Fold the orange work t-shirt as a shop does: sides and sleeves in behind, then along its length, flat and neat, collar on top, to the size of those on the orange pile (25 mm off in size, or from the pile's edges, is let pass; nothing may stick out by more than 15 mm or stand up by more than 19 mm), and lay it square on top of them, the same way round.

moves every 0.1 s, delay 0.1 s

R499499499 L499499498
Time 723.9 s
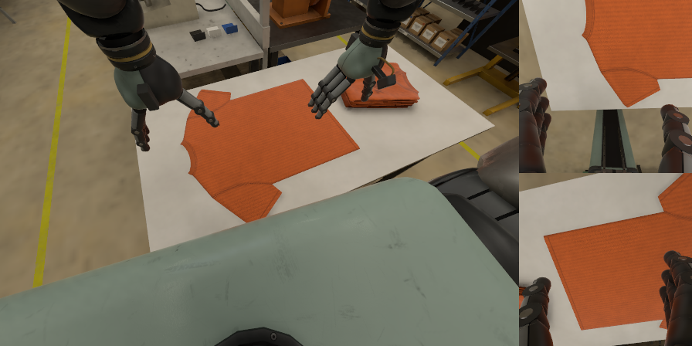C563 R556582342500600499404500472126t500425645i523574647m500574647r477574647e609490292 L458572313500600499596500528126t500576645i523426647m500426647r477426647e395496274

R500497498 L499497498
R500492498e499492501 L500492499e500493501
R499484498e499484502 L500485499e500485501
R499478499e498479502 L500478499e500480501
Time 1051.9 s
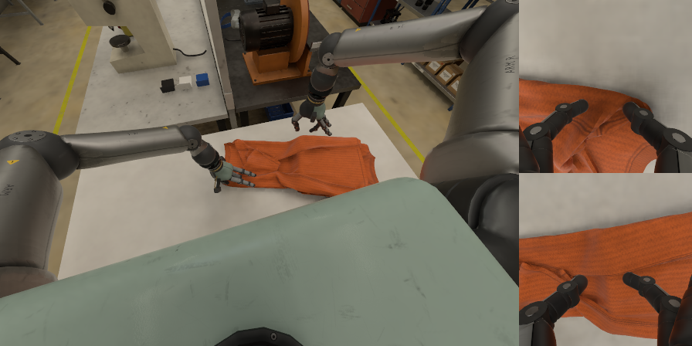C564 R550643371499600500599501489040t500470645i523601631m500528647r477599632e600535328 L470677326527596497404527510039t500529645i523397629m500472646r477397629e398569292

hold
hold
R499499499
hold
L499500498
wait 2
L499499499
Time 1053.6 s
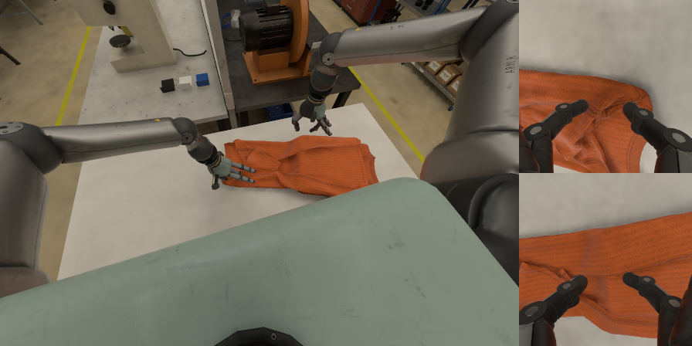C563 R550643371500600500599500489040t500470645i523601631m500528647r477599632e600535328 L471668327527596500404527511039t500530645i523397629m500472646r477397629e396564292

L505493521504500499500
L508493527505500500500
L508494530505500500500
L509495532505500499500
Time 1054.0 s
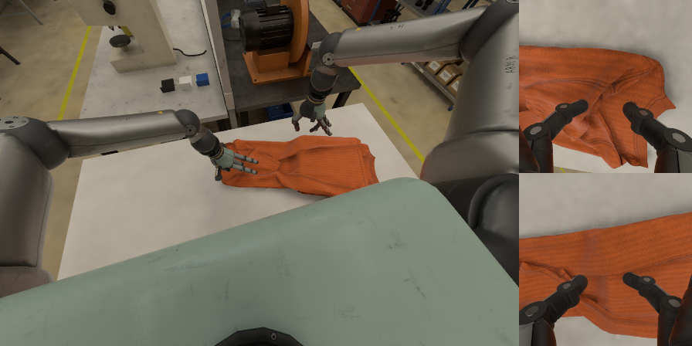C564 R551643371500600500599500489040t500470645i523601631m500528647r477599632e600535328 L474665338528596506405527513039t500530645i523397629m500472646r477397629e399563294

L508497533505500499500
L508498532505500500500e520500510
L508498530506500500500e519500509
L508499530507500499500e518502508
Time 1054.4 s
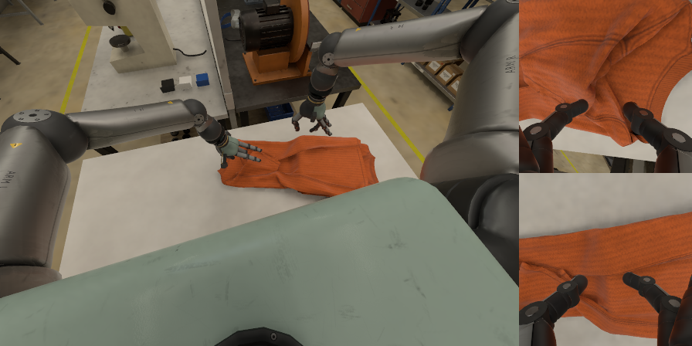C564 R550643371500600500599500489040t500470645i523601631m500528647r477599632e600535328 L478665353529595513405527515039t500530645i523397629m500472646r477397629e406563298

L508501530506500499500e519504507
L508502531506499499500e522505508
L508503530506499499500
L507504526506500500500
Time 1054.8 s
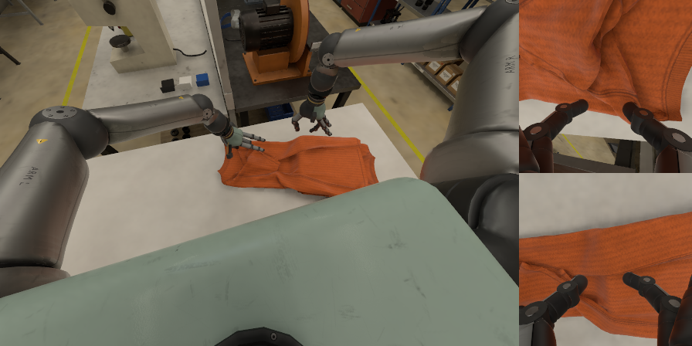C564 R550643371500600500599500489040t500470645i523601631m500528647r477599632e600535328 L482666368530593522405527517039t500530645i523397629m500472646r477397629e416564302

L505504520507500500500
L503505513506500499500
L501507507504500499500
L500511502503500500500
